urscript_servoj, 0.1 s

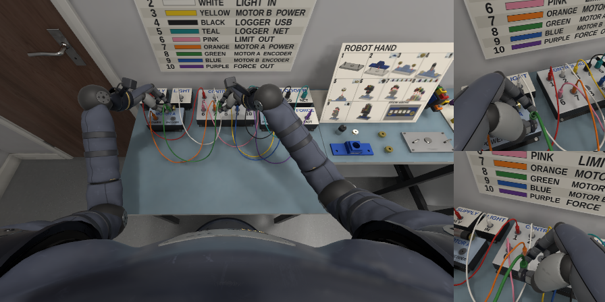R joints 25 13 -35 103 24 -66 52, 551 18 153, 0 57 -82, 100 0 0, 2, tips 15 34 125, 16 57 126, 6 45 64, -11 42 56, -22 41 51. L joints 14 14 8 104 44 -80 13, 550 211 153, 0 -57 -82, -100 0 0, 1, tips 9 -34 124, 17 -55 126, 7 -45 64, -10 -43 57, -22 -42 51. Torso joints 775. Base. Head 0 63. Camera 113 0 666, 45 0 -89, 0 -100 0
servoj([0.4386, 0.2220, -0.6051, 1.7946, 0.4162, -1.1558, 0.9145]) # right
rq_move(250) # right
set_thumb([0.015, 0.034, 0.125]) # right
set_index([0.016, 0.057, 0.126]) # right
set_middle([0.006, 0.045, 0.064]) # right
set_ring([-0.011, 0.042, 0.056]) # right
set_little([-0.022, 0.041, 0.051]) # right
servoj([0.2423, 0.2366, 0.1428, 1.8146, 0.7598, -1.4003, 0.2233]) # left
rq_move(251) # left
set_thumb([0.009, -0.034, 0.124]) # left
set_index([0.017, -0.055, 0.126]) # left
set_middle([0.007, -0.045, 0.064]) # left
set_ring([-0.010, -0.043, 0.057]) # left
set_little([-0.022, -0.042, 0.051]) # left
set_torso([0.775])
set_base([0.000, 0.000, 0.0000])
set_head([-0.0005, 1.1009])

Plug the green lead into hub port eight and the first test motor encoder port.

rq_move(255) # right
set_thumb([0.017, 0.044, 0.122]) # right
set_index([0.017, 0.047, 0.123]) # right
set_middle([0.006, 0.045, 0.063]) # right
set_little([-0.021, 0.042, 0.051]) # right
rq_move(255) # left
set_thumb([0.012, -0.044, 0.122]) # left
set_index([0.018, -0.046, 0.122]) # left
set_middle([0.007, -0.045, 0.063]) # left
set_little([-0.021, -0.042, 0.051]) # left
set_base([0.000, 0.000, 0.0005])
